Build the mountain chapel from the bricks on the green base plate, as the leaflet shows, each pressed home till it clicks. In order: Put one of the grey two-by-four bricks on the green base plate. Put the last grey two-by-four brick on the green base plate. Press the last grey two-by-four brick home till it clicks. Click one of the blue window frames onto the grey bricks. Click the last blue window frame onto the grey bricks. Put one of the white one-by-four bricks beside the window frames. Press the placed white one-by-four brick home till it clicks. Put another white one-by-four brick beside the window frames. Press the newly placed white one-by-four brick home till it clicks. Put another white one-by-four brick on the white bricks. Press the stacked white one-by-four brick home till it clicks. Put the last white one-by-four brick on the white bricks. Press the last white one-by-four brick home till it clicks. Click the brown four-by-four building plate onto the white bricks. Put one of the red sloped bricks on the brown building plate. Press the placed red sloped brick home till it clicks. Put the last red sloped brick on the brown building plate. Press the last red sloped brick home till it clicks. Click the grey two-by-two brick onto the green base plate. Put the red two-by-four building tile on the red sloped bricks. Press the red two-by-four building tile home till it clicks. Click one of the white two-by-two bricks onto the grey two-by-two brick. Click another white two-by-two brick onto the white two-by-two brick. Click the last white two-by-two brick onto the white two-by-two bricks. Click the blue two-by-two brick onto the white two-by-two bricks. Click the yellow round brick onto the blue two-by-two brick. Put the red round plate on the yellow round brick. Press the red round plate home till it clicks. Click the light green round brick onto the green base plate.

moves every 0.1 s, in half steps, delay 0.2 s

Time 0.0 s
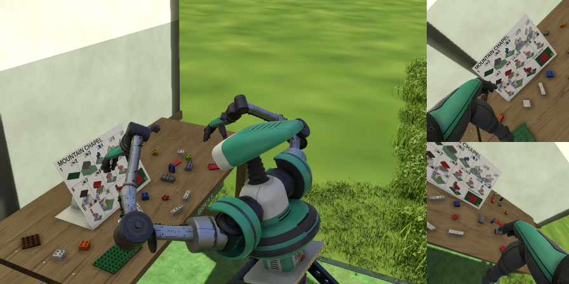C525 R513691653500600501418499557096t515488623i521606624m504606625r487607622l472604602e601685671 L429686572500600499582499443096t515512623i521394624m504394625r487393622l472396602e454683485

hold
Rm500498500
Ri498500500m500481499r500489501l500498501
Ri496500500m500456485r500458494l502476507
Ri495500500m502445462r502437467l506446496
Rm502459456r503449447l507439468
Ri498500500m502482469r502477457l505461455
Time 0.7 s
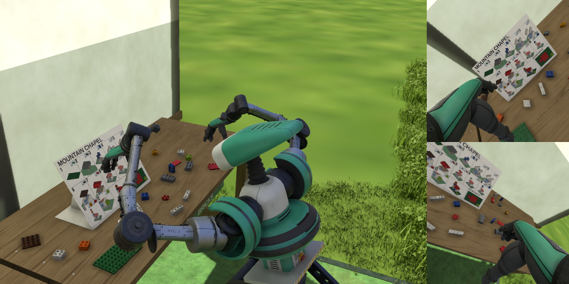C525 R513691653500600501418499557086t515488623i518605624m504572617r487577620l473589608e601685671 L429686572500600499582499443096t515512623i521394624m504394625r487393622l472396602e454683485

Rl501489465
Rm500499494r500500496l500500486
Rm500500495r500500498l500502495
R501494498r500500498l500501497 L501494498
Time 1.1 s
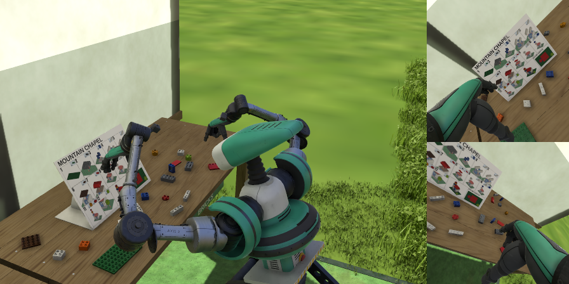C525 R513691653500600501418499557071t515488623i516605624m506543579r490540571l479538566e601685671 L429686572500600499582499443096t515512623i521394624m504394625r487393622l472396602e454683485

R503484499r500500498e496494500 L504482497e497496507
R504470497502500501500r500500498l501500498e496484500 L504468497502500501500e497490510
R505456498r500500498e496474500 L504456497e499480511
R504448497e495466497 L504446497501500503500e505472513
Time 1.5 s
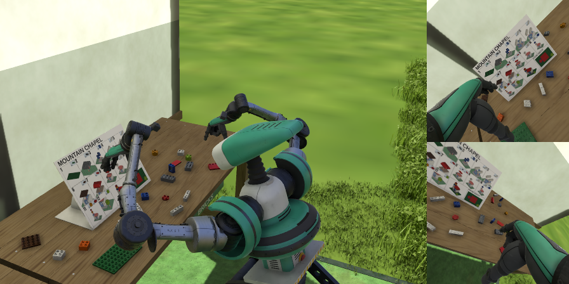C525 R513690652500600501418499557072t515488623i515605624m506543574r490540569l478539561e601684671 L429685571501600499582499443096t515512623i521394624m504394625r487393622l472396602e453682486

R503450499r500501499e495464496 L503450499e506468512
R501464498500500500500r500501499e503468495 L502464501e507468508
R500466500e505468494 L500468500e510468503
R498458499e505460494 L500458500e509462504
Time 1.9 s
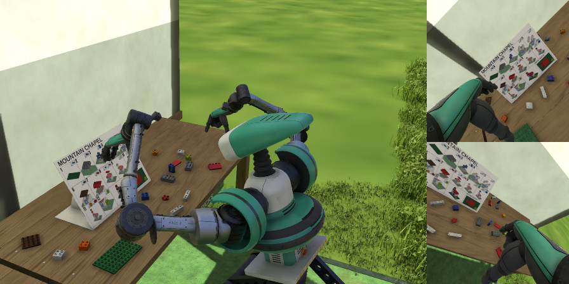C525 R514679652499600501418499557072t515488623i515605624m506543574r490540567l479539560e599677670 L430674571499600500582501443096t515512623i521394624m504394625r487393622l472396602e454677488

R500456500e503458493 L500456500e509460504
R501466498e505466494 L500464500e510466503
R500466500e505464494 L500462500e510466503
R499456502e506456492 L500454500e511460505
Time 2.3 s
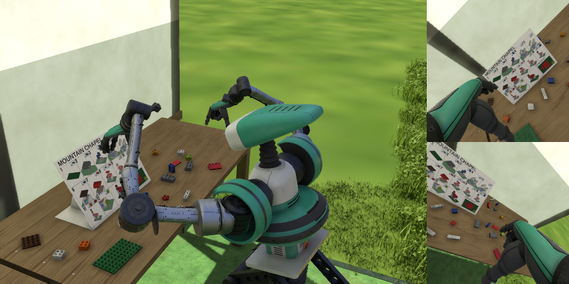C525 R514672652499600501418498557072t515488623i515605624m506543574r490540566l479539560e600670669 L430667571499600500582501443096t515512623i521394624m504394625r487393622l472396602e456670489

R500452500e504452491 L500454500e511456505
R500452500e503454493 L500454500e511456505
R500456500e503456493 L499456502e511458505
R499456502e503456493 L499456502e511458505
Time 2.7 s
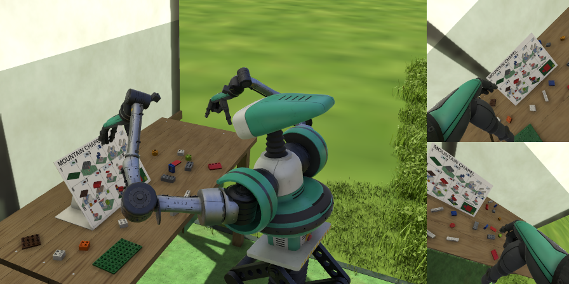C525 R514662652499600501418498557072t515488623i515605624m506543574r490540566l479539560e601661667 L430657571499600500582500443096t515512623i521394624m504394625r487393622l472396602e458662490

R499454502e503454493 L497456501e510460507
R498452499e501454494 L497454501e508460511
R498458499e499460493 L500458500e508464511
R499464502e501464494 L498464499498500499500e507468508
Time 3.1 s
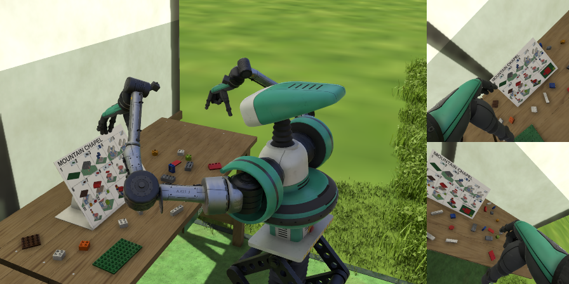C525 R514654652499600501418499557072t515488623i515605624m506543574r490540566l479539560e601652666 L429649571499600500582500443096t515512623i521394624m504394625r487393622l472396602e460653491

R499470502e503466495 L499470502e507472508
R499480502498500499500e502476496 L497480501e505484509
R497492501e496490498 L499492502e503498508
Le500508509
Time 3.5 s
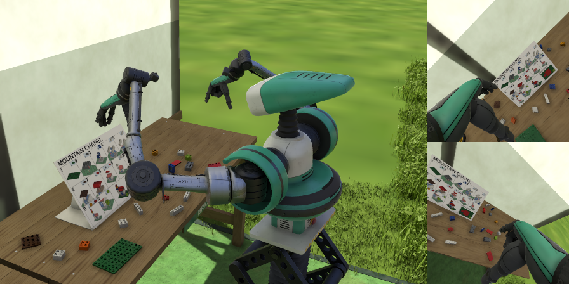C525 R514646652499600501418499557072t515488623i515605624m506543574r490540566l479539560e601644664 L429640571500600499582499443096t515512623i521394624m504394625r487393622l472396602e461646493

hold
hold
hold
R494496486494498504500
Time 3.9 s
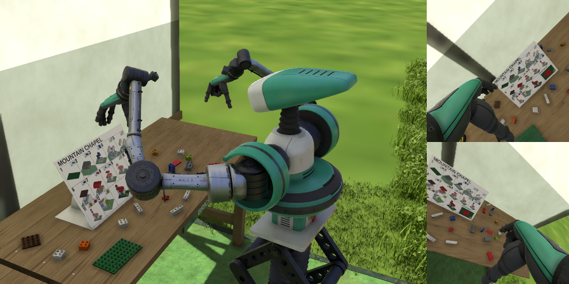C525 R513646653500600500418500557072t515488623i515605624m506543574r490540566l479539560e601643664 L429641572500600499582499443096t515512623i521394624m504394625r487393622l472396602e462647494

R485496471488496507500
R473498449477492511500
R462500431468488516500
R453500409455486520500
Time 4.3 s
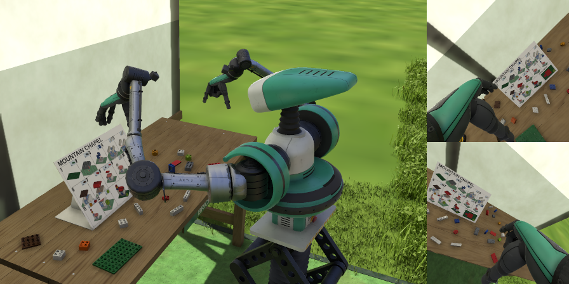C525 R511645649496600495417500556072t515488623i515605624m506543574r490540566l479539560e600643664 L429640572500600499582500443096t515512623i521394624m504394625r487393622l472396602e462646494

R448494391445484522500
R451484381438486523500
R458474380432486521500
R468462382427488518500
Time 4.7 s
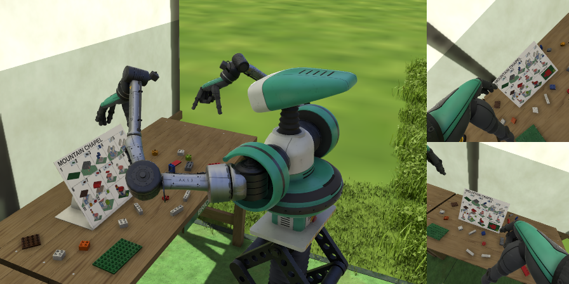C525 R501645628485591462411505546072t515488623i515605624m506543574r490540566l479539560e596647664 L429640572500600499582500443096t515512623i521394624m504394625r487393622l472396602e462646494

R474450388424490515500 L500498500
R482438398423494512500
R488430410422494509500
R493422426421494507500
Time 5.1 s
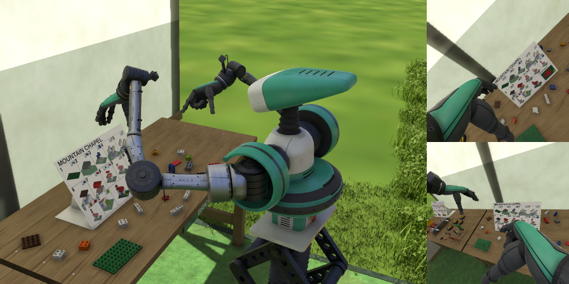C525 R494635603480559422407514534072t515488623i515605624m506543574r490540566l479539560e589654664 L429640572500600499582500443096t515512623i521394624m504394625r487393622l472396602e462646494

R495416440423496503500
R499412455423496499500e479524492
R501412470424496497500
R502412487423496494500
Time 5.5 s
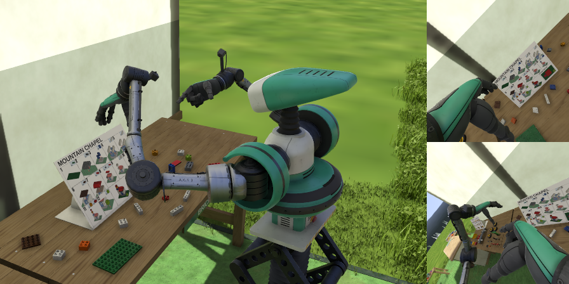C525 R492617588482510402405525520072t515488623i515605624m506543574r490540566l479539560e584661662 L429640572500600499582500443096t515512623i521394624m504394625r487393622l472396602e462646494

R501412503424496492500
R499416520423498490500
R498422532424498488500
R497428547424496488500
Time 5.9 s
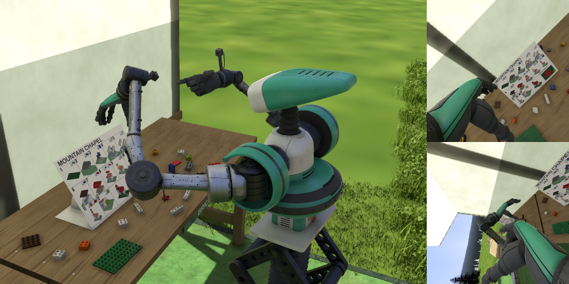C525 R493598586484459410406535500072t515488623i515605624m506543574r490540566l479539560e580665660 L429640572500600499582500443096t515512623i521394624m504394625r487393622l472396602e461647495

R497436558426496487500
R493450565432498485500
R494460564440496487500
R497472556452496490500
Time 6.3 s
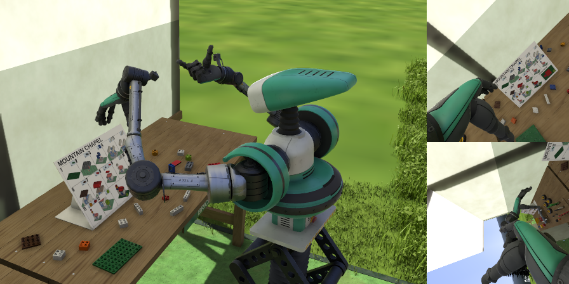C525 R492582597480421442410538478072t515488623i515605624m506543574r490540566l479539560e581665660 L429640572500600499582500443096t515512623i521394624m504394625r487393622l472396602e461647495

R500484533474500494500
R500494513492502498500
hold
hold
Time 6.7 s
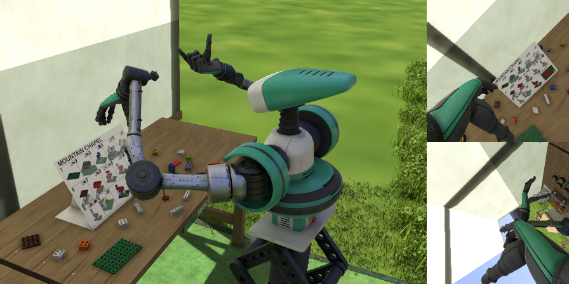C525 R491576607476409465413536467072t515488623i515605624m506543574r490540566l479539560e591651664 L429640572500600499582500443096t515512623i521394624m504394625r487393622l472396602e461647495

R500500500500500500500
R500496518486498498500
R497488556460496492500
R494486595436496485500
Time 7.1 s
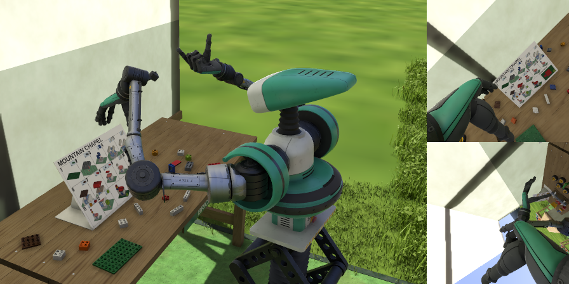C525 R491577607476409466413536467072t515488623i515605624m506543574r490540566l479539560e591651664 L429640572500600499582500443096t515512623i521394624m504394625r487393622l472396602e461647495

R494494615426496482500
R495508622425496484500
R494522624425496486500
R496534624426496487500
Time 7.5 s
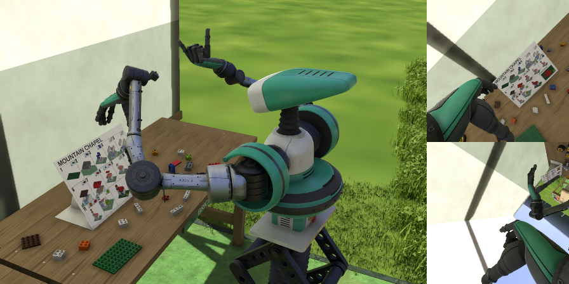C525 R489575628467406506417525450072t515488623i515605624m506543574r490540566l479539560e597646664 L429640572500600499582500443096t515512623i521394624m504394625r487393622l472396602e461647495

R501544623428496488500
R506554618430498489500e541506498
R510562613432498490500e542502496
R513570608433498492500e540504495
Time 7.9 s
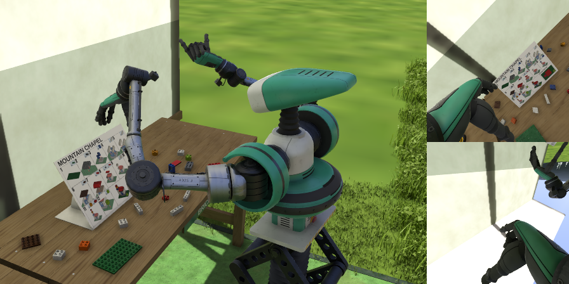C525 R489583655458424550421504439072t515488623i515605624m506543574r490540566l479539560e604648664 L429640572500600499582500443096t515512623i521394624m504394625r487393622l472396602e461647495

R515580603435500493500e538506494
R520586598436502494500
R525590592436504494500
R530594585438504495500
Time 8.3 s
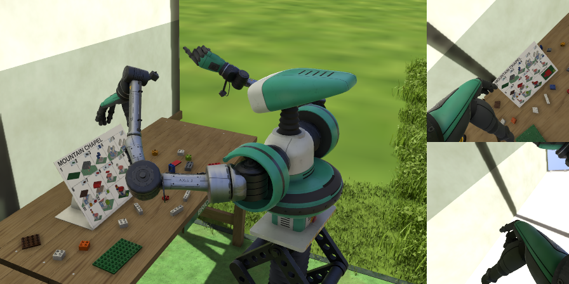C525 R491599678454457578421480442072t515488623i515606624m506543574r490540566l479539560e612649663 L429640572500600499582500443096t515512623i521394624m504394625r487393622l472396602e461647495

R535598579440504496500
R541604573439506497500
R544606565439508497500
R549608559442508497500
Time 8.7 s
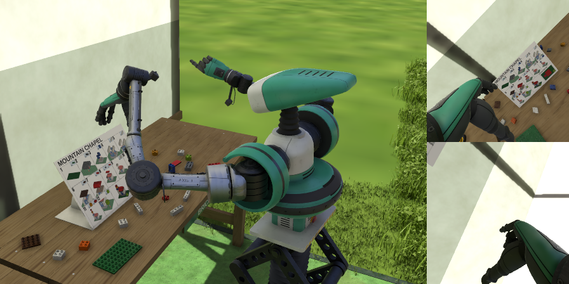C525 R496618694455491589419462455072t515488623i515605624m506543574r490540566l479539560e621650661 L429640572500600499582500443096t515512623i521394624m504394625r487393622l472396602e461647495

R554608555444510497500
R562608547444512497500
R567608541445514498500
R573608533447514499500
